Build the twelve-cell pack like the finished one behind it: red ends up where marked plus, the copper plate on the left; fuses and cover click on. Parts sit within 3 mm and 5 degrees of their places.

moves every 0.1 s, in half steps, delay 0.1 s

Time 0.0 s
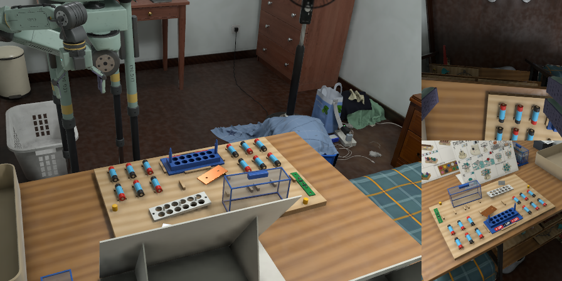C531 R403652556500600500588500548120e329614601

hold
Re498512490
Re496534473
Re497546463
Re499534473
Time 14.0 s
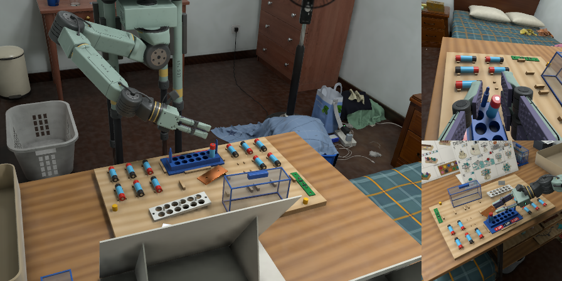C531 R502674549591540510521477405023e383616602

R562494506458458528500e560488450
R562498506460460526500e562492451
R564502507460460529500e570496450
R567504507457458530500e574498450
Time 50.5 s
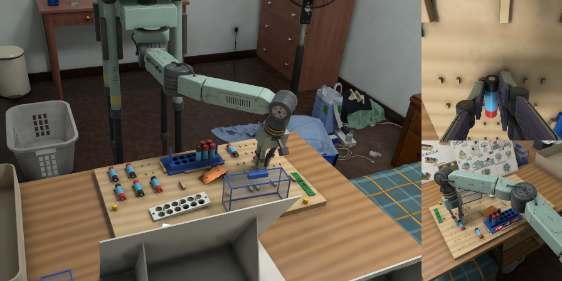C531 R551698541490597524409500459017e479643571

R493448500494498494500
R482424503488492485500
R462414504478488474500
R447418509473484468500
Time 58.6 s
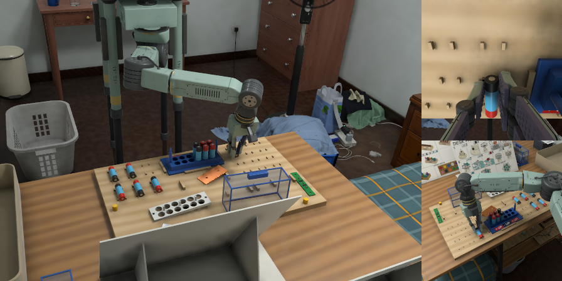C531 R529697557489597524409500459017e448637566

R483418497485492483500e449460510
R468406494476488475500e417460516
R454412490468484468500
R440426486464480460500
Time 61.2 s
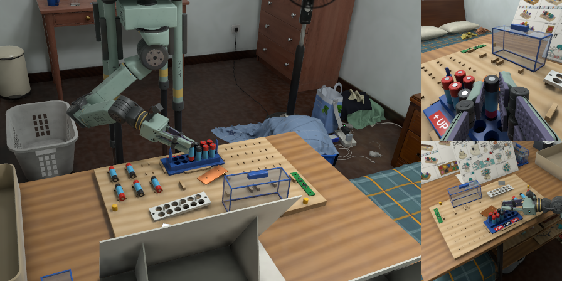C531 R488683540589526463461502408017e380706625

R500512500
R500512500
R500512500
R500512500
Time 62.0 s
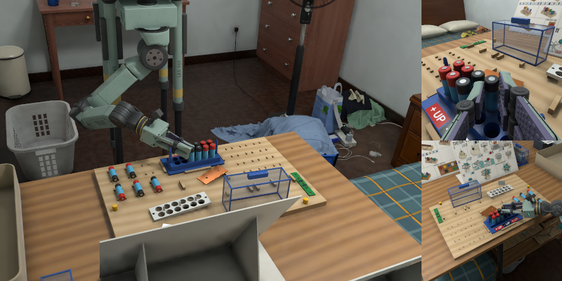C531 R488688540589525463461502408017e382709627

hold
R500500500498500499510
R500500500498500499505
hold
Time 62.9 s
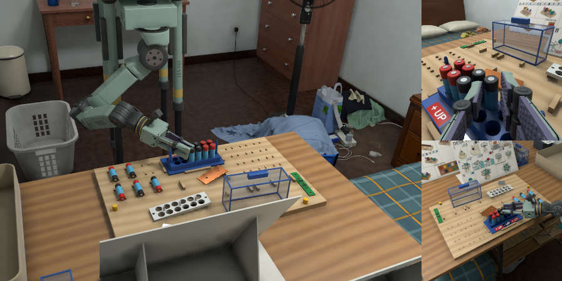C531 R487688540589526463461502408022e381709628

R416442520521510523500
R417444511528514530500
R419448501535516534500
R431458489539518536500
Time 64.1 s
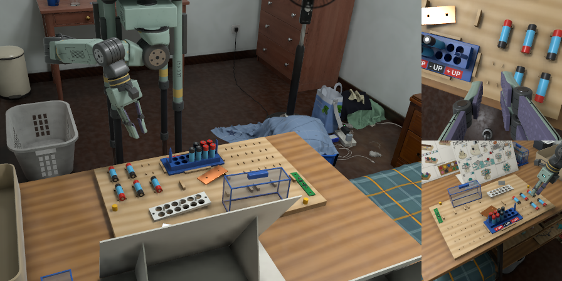C531 R451669532528595488422516440022e374634604

R488546459536520540500
R490562463533518538500
R495576471529514533500
R498576480519510522500
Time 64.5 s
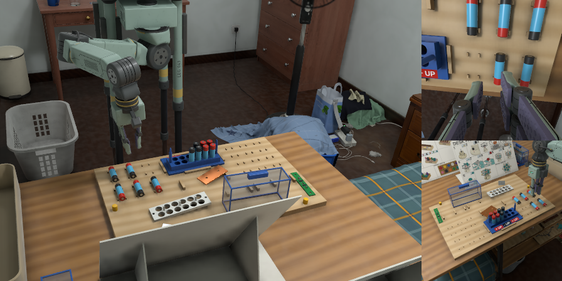C531 R448678524499599514411506456022e393627587

R499562490508504510500
R498538499
R500514500
hold
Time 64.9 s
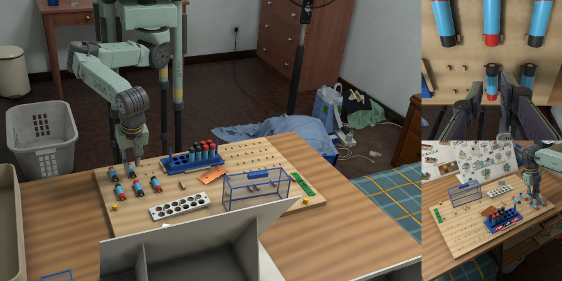C531 R447691521490597524408501460022e401632580

hold
R500520500
R500536500
R500536500
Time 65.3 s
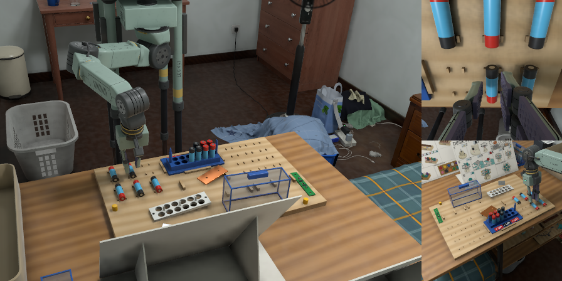C531 R448692521490597523408501460022e400633580

R500524500
R500512500
R500504500499500502490
hold
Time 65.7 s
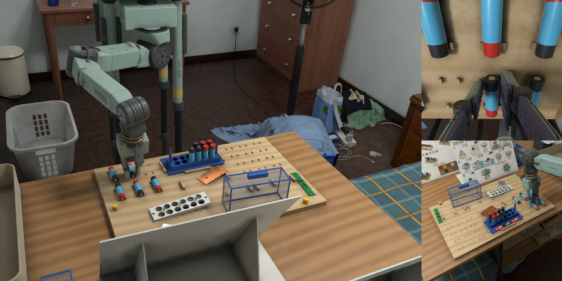C531 R447698521490597523408501460022e400636580

hold
hold
hold
hold
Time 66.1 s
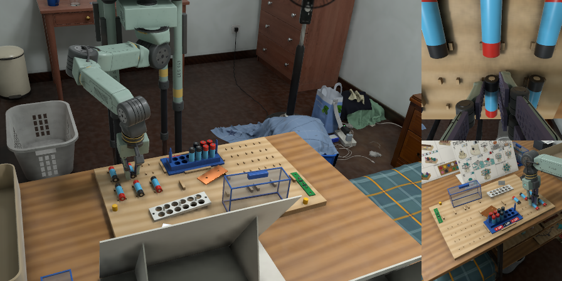C531 R447698521489597523408500460018e400635580

R500498500
R500490500
R503478502499498497500
R514456509488492485500
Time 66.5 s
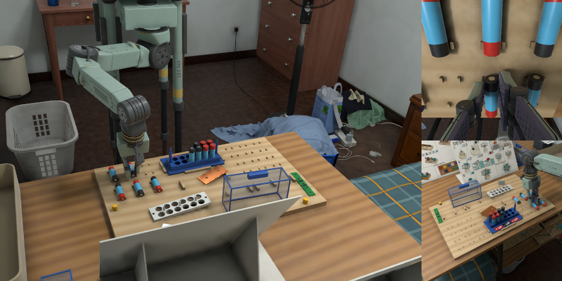C531 R448697521490597523409500460017e400635580

R526438514473484471500e442488544
R537434524465480461500
R546442529462476455500
R551452532461476454500
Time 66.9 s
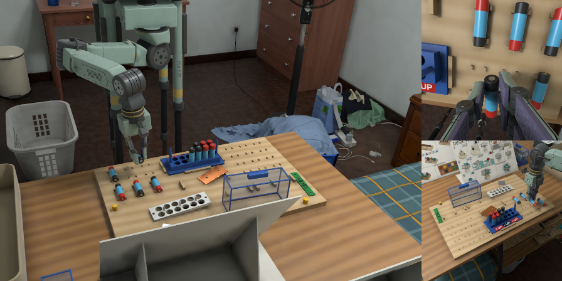C531 R454684525510600503415510448017e389633588

R554456534459474453500
R553464536461474454500
R552470538460474451500
R550478537460474451500
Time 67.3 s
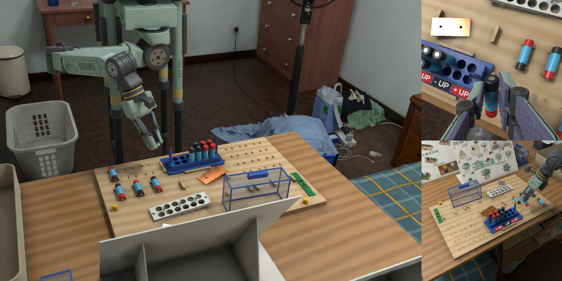C531 R465676533544587479432517428017e374643602

R549484535459474453500
R549496535459474453500
R550506534459474453500
R547522530461476454500
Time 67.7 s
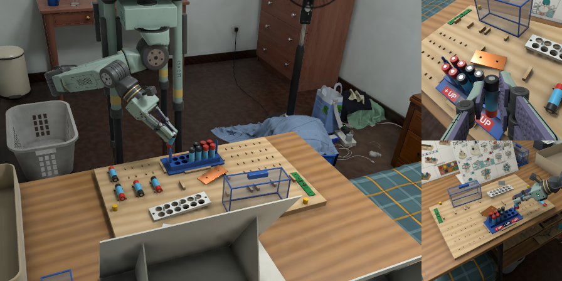C531 R474673540572562468450513414017e367669614

R545534526465478459500
R537542516473484471500
R527542505485490483500
R515528502
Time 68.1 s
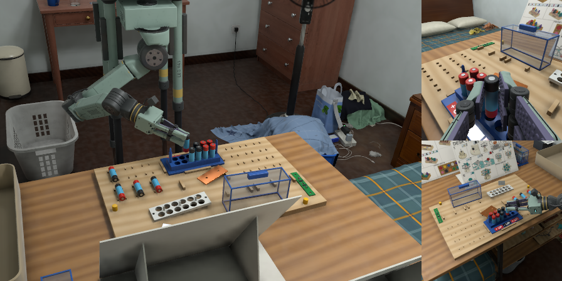C531 R485681545591528469468501405017e376701626

R504510500498498499500
hold
R500500500
hold
R500502500
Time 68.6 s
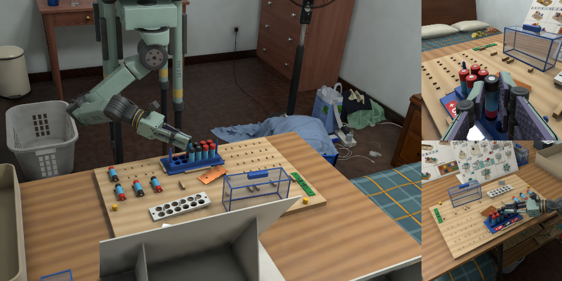C531 R486683545592525470469500405017e379706628

R500504500
R501508498
R501510498
R500512500
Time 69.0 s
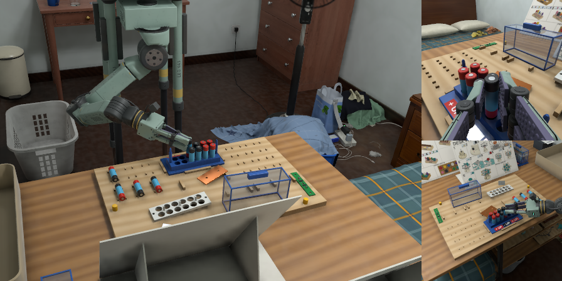C531 R486684545592526470469500405017e379706628

R499512502
R500512500
R500510500
R500510500
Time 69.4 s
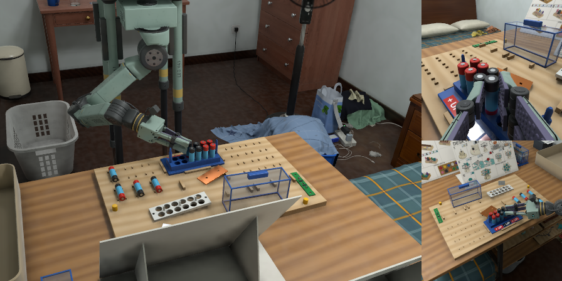C531 R486687545592525470469500405017e380708629

R500512500
hold
hold
R500500500
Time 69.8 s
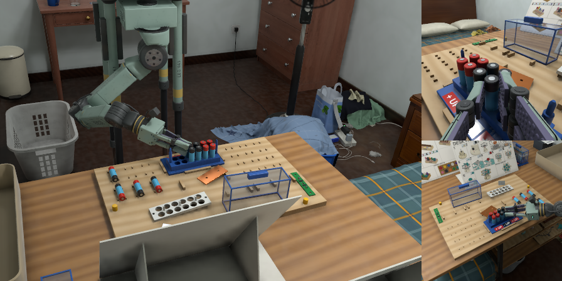C531 R486689545592526470469500405017e380709630

hold
R500500500498500499510
R500500500498500499506
hold
hold
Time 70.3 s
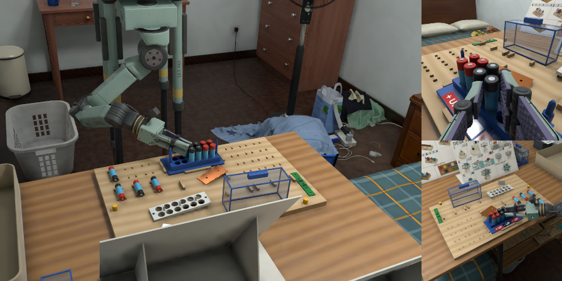C531 R486689545592525470469500405024e380709630

hold
R481488504499498502500
R453470511497496505500
R433460509487484513500
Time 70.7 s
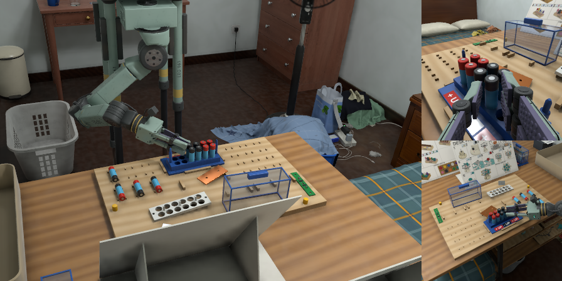C531 R483687546592526471470499405023e380709631

R430458503476470523500
R435460494467458529500
R446466487464454531500
R457474482462454533500
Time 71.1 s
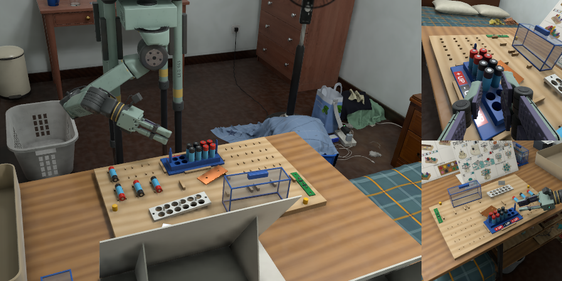C531 R468678546592538486495477403023e374699627

R463478479464456534500
R469482478464456534500
R474486477464454534500
R478490474465456532500
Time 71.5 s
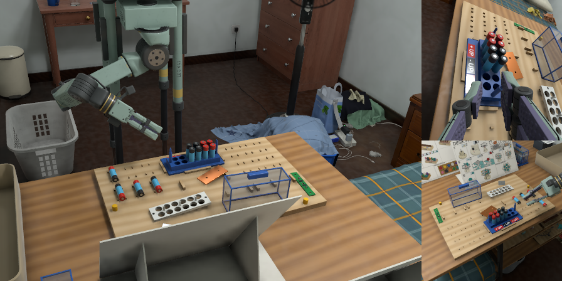C531 R461674541581558502534456417023e373682612

R482490472464456531500
R484494473462456533500
R485496471464456534500
R488498471464458534500
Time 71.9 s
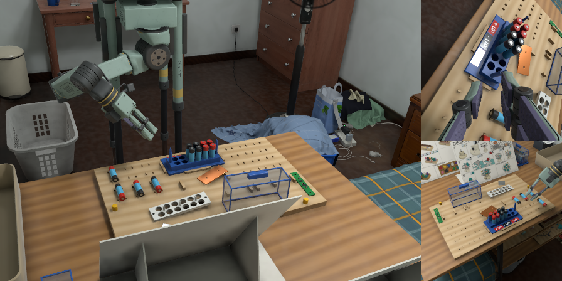C531 R457672536563577508569450448023e376668600

R489500469462456533500
R490504470462456533500e513436480
R491506469464458534500e509428489
R493508467464458534500
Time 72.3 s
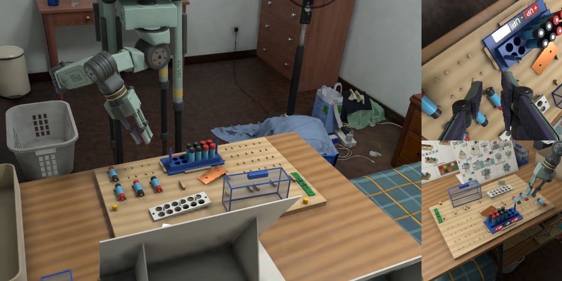C531 R455672530542591504590459483023e381656593

R495512466464456531500
R495518464464456531500
R495524459464456531500
R497540453472466525500
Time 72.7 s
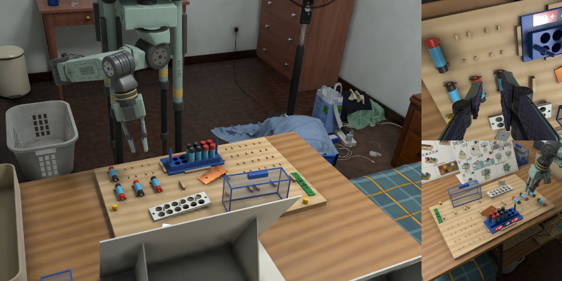C531 R453676521518597485595487527023e383648591

R496558443483480515500
R498566451493492507500
R499560471
R500538488
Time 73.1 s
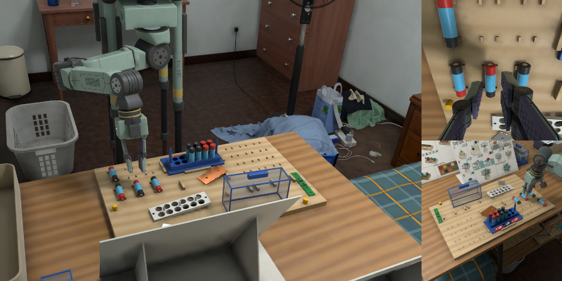C531 R453688511510597477591500541023e386650588

R499516497
hold
hold
R500516500498500499500
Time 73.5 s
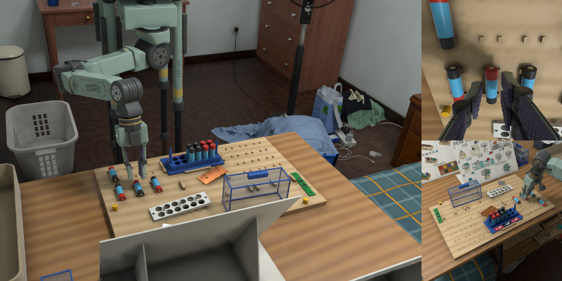C531 R453691510510597477592500540023e386652588

R501532498
R501534498
R502524501
R499512502
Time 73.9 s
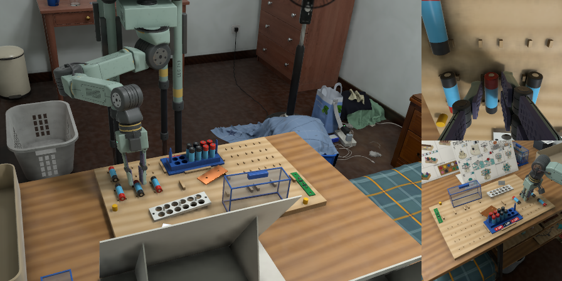C531 R453697510511597476592500540023e385655589

R500504500500500500489
R500500500
hold
hold
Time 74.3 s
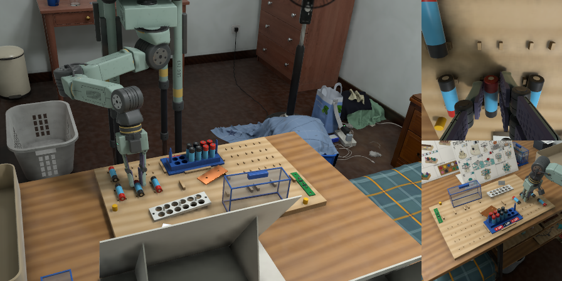C531 R453698510510597476592500540018e385656589

hold
hold
hold
R500490500
R502478501503502499500
